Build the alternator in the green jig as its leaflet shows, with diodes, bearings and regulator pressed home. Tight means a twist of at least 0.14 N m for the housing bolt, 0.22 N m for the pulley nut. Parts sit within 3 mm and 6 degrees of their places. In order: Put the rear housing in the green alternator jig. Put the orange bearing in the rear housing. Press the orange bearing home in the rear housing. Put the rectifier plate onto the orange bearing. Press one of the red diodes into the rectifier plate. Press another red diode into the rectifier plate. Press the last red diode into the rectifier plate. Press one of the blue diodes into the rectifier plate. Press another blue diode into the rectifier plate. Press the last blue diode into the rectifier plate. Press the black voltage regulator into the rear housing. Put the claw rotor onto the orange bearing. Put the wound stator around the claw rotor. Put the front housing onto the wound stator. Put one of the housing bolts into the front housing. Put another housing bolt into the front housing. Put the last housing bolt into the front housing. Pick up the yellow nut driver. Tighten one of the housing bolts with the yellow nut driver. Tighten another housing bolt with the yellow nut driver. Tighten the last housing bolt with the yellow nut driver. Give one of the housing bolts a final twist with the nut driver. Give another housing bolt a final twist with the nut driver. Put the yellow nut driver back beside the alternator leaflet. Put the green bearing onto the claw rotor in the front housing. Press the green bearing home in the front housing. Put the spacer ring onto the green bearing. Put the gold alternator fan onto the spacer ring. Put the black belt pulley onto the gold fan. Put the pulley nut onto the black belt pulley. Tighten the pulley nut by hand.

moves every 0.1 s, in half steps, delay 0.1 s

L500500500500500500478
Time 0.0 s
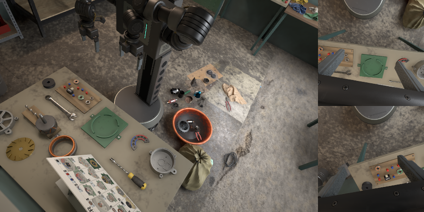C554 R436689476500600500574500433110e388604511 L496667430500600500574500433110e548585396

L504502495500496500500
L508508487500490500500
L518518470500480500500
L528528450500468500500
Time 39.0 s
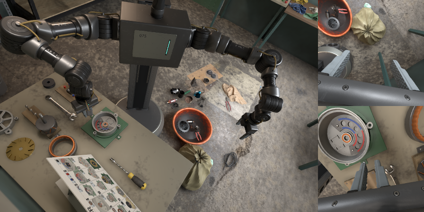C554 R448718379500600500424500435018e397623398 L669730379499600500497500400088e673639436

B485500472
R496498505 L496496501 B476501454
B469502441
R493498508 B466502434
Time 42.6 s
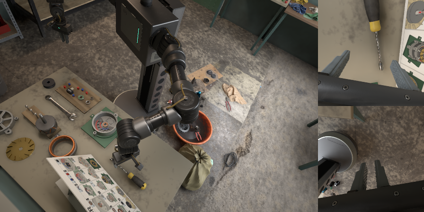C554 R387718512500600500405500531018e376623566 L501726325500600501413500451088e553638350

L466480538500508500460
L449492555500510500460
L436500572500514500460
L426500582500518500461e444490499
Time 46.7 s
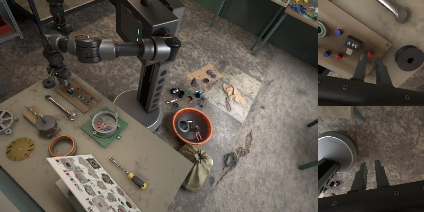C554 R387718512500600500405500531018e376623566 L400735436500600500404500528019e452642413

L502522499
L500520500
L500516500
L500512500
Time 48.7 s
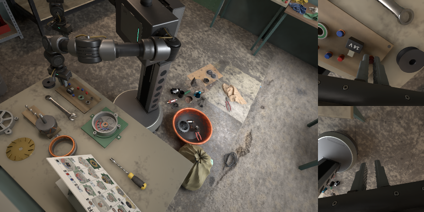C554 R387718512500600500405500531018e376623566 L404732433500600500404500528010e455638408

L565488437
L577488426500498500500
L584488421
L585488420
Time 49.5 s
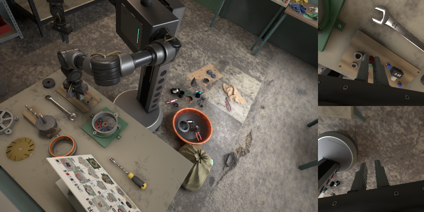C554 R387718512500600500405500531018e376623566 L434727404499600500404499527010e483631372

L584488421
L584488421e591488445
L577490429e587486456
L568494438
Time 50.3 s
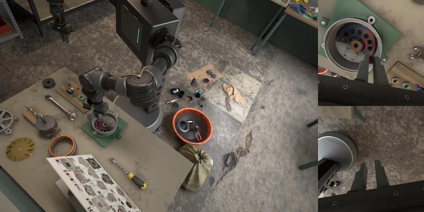C554 R387718512500600500405500531018e376623566 L461726379500600500404500527010e510630356

L500528500
L500522500
L500514500
L500508500500498500500
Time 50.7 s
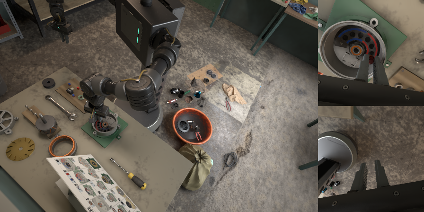C554 R387718512500600500405500531018e376623566 L461732379500600500404500527010e509634356

hold
hold
hold
L500506500
L498510501500502500500
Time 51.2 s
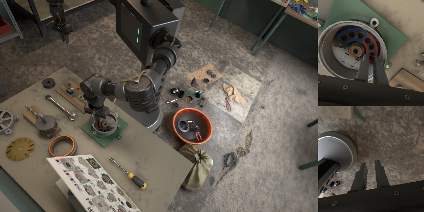C554 R387718512500600500405500531018e376623566 L461733379500600500404500526010e509634356

L498516501
L497516502
L498516501
L500512500
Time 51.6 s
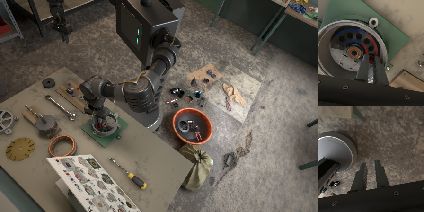C554 R387718512500600500405500531018e376623566 L460736379500600500404500527010e508636356

L500514500
L500516500
L500518500
L500520500
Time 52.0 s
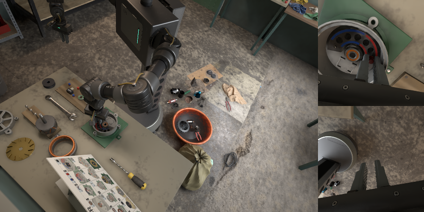C554 R387718512500600500405500531018e376623566 L460738379500600500404500527010e507638356

L500522500
L500524500
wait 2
L500518500
R498500497 L500514500
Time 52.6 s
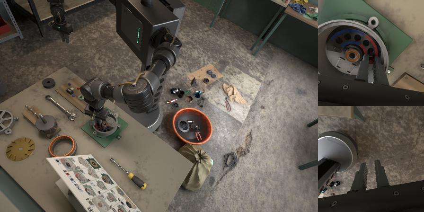C554 R387718512500600500405500531018e376623566 L460739379500600500404500527010e507639356

L500508500
L500506500502500499510e500496500
L500504500502500499506e500496500
Le500498500
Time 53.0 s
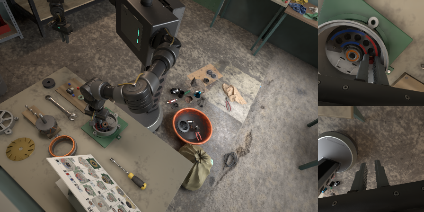C554 R387718512500600500405500531018e376624566 L460739379500600500404500527017e507638356

hold
L502502499
L502492499
L502476499500500500500
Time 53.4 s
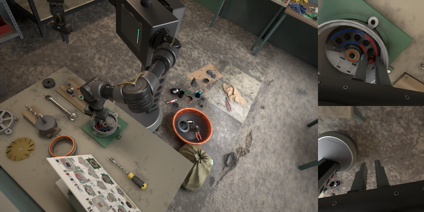C554 R387718512500600500405500531018e377624566 L460739379500600500404500527016e507637356

L500448500
L500428503
L496428508500504500500
L492444516500508500503
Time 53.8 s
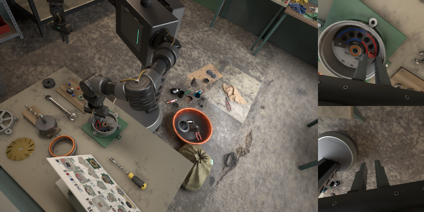C554 R387718512500600500405500531018e376624566 L460727380500600500404500527016e510630356

L476468535500518500500
L460492554500528500500e443482527
L446508575499540498500
L436514589500546500500
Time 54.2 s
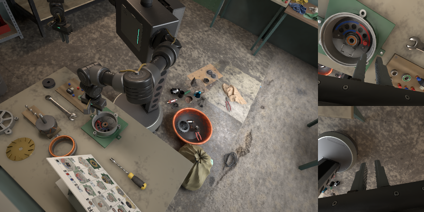C554 R387718512500600500405500531018e376623566 L453722390500600500411500546019e500626362

L433516594500550500500
L434514596500550500500
L434514596500550500500
L434516596501550502500e414506578
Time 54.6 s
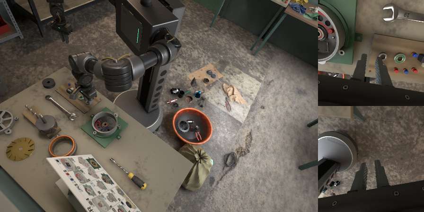C554 R387718512500600500405500531018e376623566 L439726409500600500433500574019e480628375

L434516596501550502500
L434514593501550502500
L439514587498546501500
L447512573498538501500
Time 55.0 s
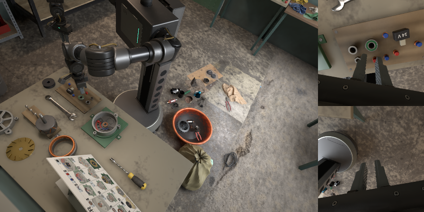C554 R387718512500600500405500531018e376623566 L427728426500600500459500591019e465630392

L463508554501528502500
L478504534501518502500
L491502514
hold
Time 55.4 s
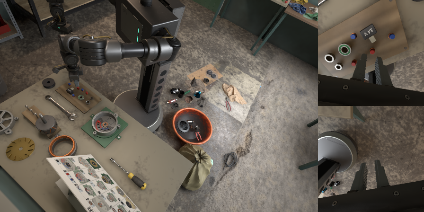C554 R387718512500600500405500531018e376623566 L420730437500600500476500597019e459631400

hold
hold
L500506500
L499512498
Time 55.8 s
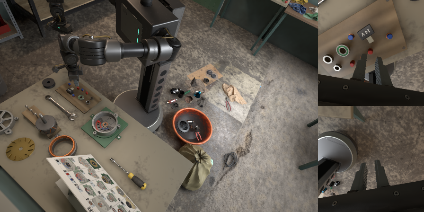C554 R387718512500600500405500531018e376623566 L420731437500600500476500597019e459631400

L500522497
L500528497
L502528499
L502524499
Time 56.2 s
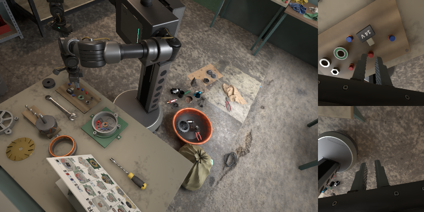C554 R387718512500600500405500531018e376623566 L420736436500600500476500597019e459635400

L500522500
L500522500
L500518500
L500512500
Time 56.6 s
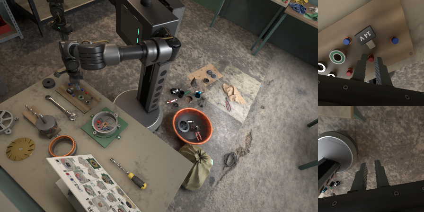C554 R387718512500600500405500531018e376623566 L420740436500600500476500597019e458638400

hold
hold
L502500499500500500480
hold
hold
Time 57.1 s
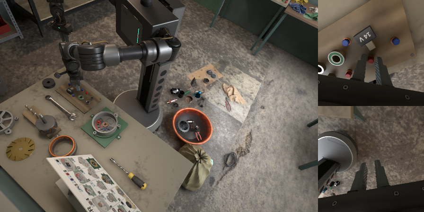C554 R387718512500600500405500531018e376623566 L420741436500600500476500597019e458639400

hold
hold
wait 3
L500488500
L500472500
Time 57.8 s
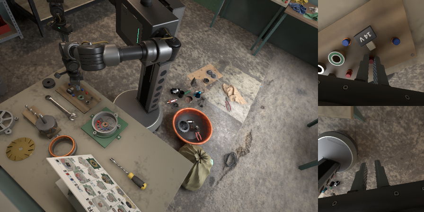C554 R387718512500600500405500531018e376623566 L420740436500600500476500597010e458638400

L502452499
L504442495500502500500e511452495
L513450481500510500500e520450480
L526466461500520500500
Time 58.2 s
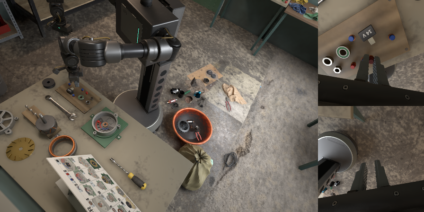C554 R387718512500600500405500531018e376623566 L421730435499600500479500598010e461630398

L540480436500530500500
L551490418500538500500
L560494406502544499500
L563494404500548500500
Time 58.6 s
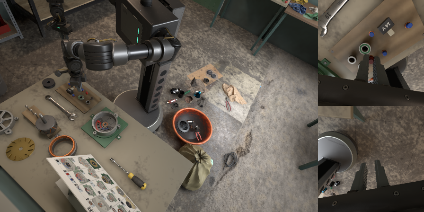C554 R387718512500600500405500531018e376623566 L432727416499600500509500600010e471625385

L563494404500548500500
L563494404499546498500e572474442
L562492402499546498500e579486439
L563492404500548500500e587502436
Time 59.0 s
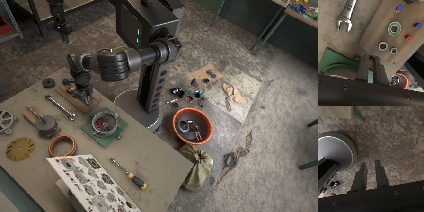C554 R387718512500600500405500531018e376623566 L444726399500600500538500593010e487621371

L564494401500548500500e595516433
L564496401500546500500e592518443
L558496410497542500500e586510455
L550498423497538500500e577516463
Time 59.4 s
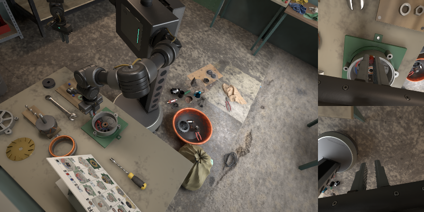C554 R387718512500600500405500531018e376623566 L457725379499600501566500575010e506624359

L537506446499530498500e551522475
L524518465499518498500
L511528482500508500500
L502534493
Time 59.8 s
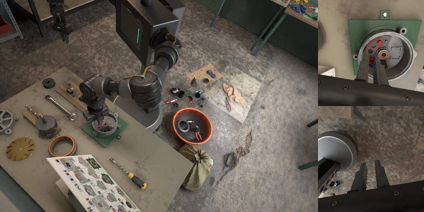C554 R387718512500600500405500531018e376623566 L462728371500600500576500565010e514628355

L500530500
L498520501
L500514500
L500508500
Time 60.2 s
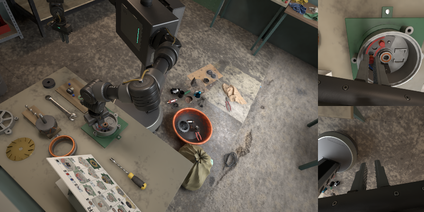C554 R387718512500600500405500531018e376623566 L462733370500600500576500565010e513631355

hold
hold
hold
L500504500
L500510500
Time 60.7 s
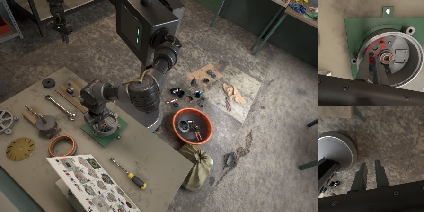C554 R387718512500600500405500531018e376623566 L462733370500600500576500565010e513632355

L501516502497502500500
L501516502
L500514500
L500512500
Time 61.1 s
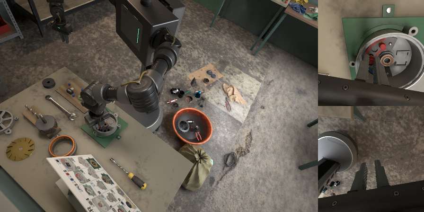C554 R387718512500600500405500531018e376623566 L462737371500600499577501564010e511634355

L500514500
L500518500
L500518500
L500520500e500522497
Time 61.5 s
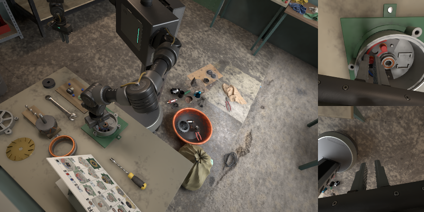C554 R387718512500600500405500531018e376623566 L462738371500600499577501564010e511635355

L500522500e500526497
L502524499e500526497
Le499520498
hold
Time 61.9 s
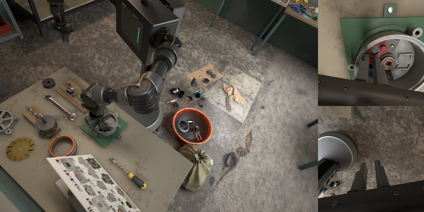C554 R387718512500600500405500531018e376623566 L462739371500600499577501564010e511638354

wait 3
L502522499
L502518499
L502514499
L502510499
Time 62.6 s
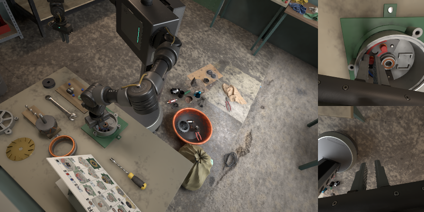C554 R387718512500600500405500531018e376623566 L462739371500600499577501564010e512638354

L500508500
L502506499500500500510
L502504499500500500506
hold
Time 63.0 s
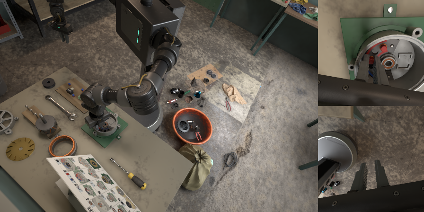C554 R387718512500600500405500531018e376623566 L462739371500600499577501564019e512638354

hold
hold
L500492500
L500478500
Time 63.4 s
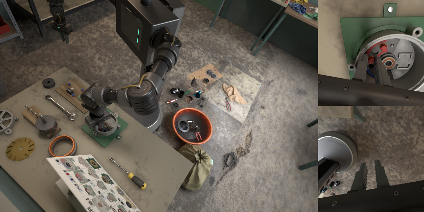C554 R387718512500600500405500531018e376623566 L462739371500600499577501564016e512637354

L498454501
L499438506500498500500
L491446522502490499503
L481466539502478499500
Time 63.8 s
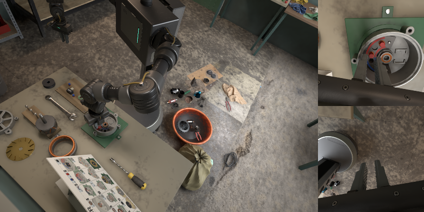C554 R387718512500600500405500531018e376623566 L462729371499600499576501565016e513631355

L468488565502466499500
L459502582500454500500
L453508599500446500500
L451508605500444500500e412508545
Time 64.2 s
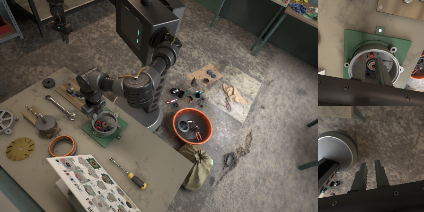C554 R387718512500600500405500531018e376623566 L455727385500600499556500583019e501632360

L449508607500444500500
L449508607500442500500
L449508607501440502500
L451508605501442502500
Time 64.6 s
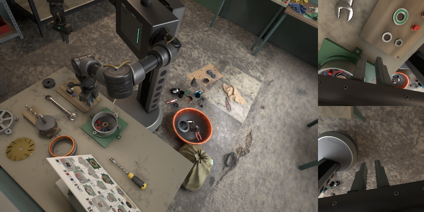C554 R387718512500600500405500531018e376623566 L445729407500600499518501598019e482635371

L454506596501448502500e426506569
L461506583502454499500e436490569
L473504557500466500500e456490552
L484502536501480502500e477496529
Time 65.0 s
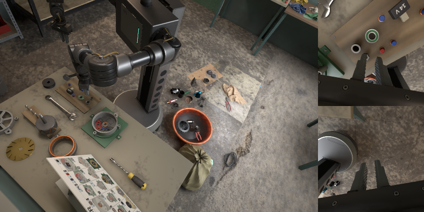C554 R387718512500600500405500531018e376623566 L436730426500600499482501598019e469634385

L493502518501490502500e489504513
hold
hold
hold
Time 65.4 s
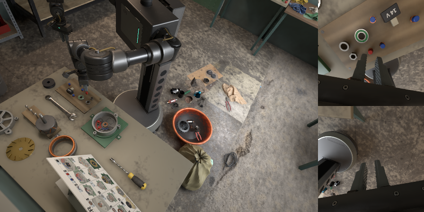C554 R387718512500600500405500531018e376623566 L434730429500600500476500597019e468635386

hold
L500506500
L500512497
L500522497
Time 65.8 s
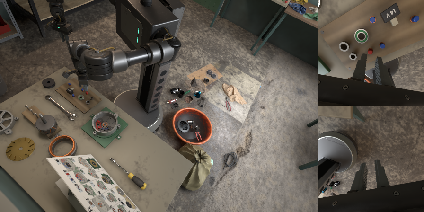C554 R387718512500600500405500531018e376623566 L434732429500600500476500597019e468636386

L498528497
L499528498
L500524500
L500520500
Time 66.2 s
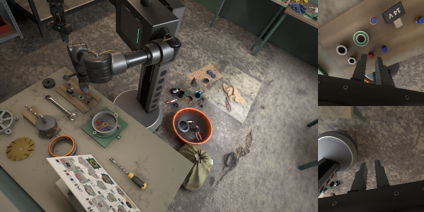C554 R387718512500600500405500531018e376623566 L434737429500600500476500597019e467640386

L500520500
L502518499
L500512500
hold
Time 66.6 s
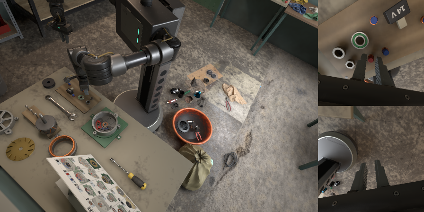C554 R387718512500600500405500531018e376623566 L434740429500600500476500597019e467643386

hold
L502500499500500500480
hold
hold
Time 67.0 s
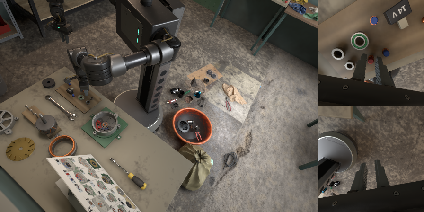C554 R387718512500600500405500531018e376623566 L434741429500600500476500597011e467643386

hold
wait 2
L500490500
L502478499
L504470492500492500500
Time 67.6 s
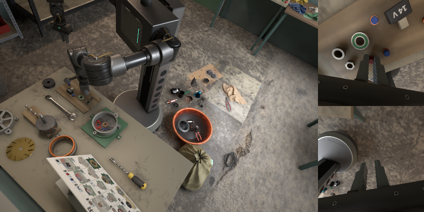C554 R387718512500600500405500531018e376623566 L434739429500600500476500597010e467641386

L510468480502482499500
L521472457502466499500
L530478436500450500500
L540478419500436500500e562482439
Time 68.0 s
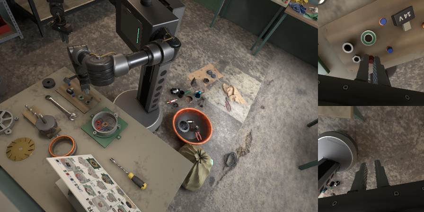C554 R387718512500600500405500531018e376623566 L437733423500600500459500591010e474638379

L546474407500426500500
L549472402499420498500
L548472403500422497500e581468445
L546474404502422499500e583466451
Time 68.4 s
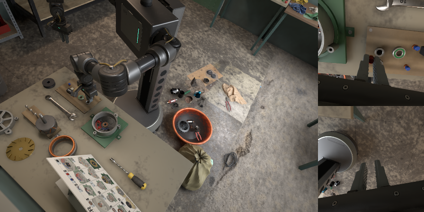C554 R387718512500600500405500531018e376623566 L446728404500600500418500558010e490633366

L546472404500422500500e586476455
L546474407499424498500e582486460
L542478412499430498500e574490468
L534486431500444500500
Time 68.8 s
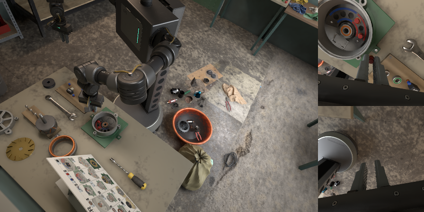C554 R387718512500600500405500531018e376623566 L456723384500600500400500506010e507630357

L525498449500458500500
L513518471499476498500
L505536486499490498500
L500542497
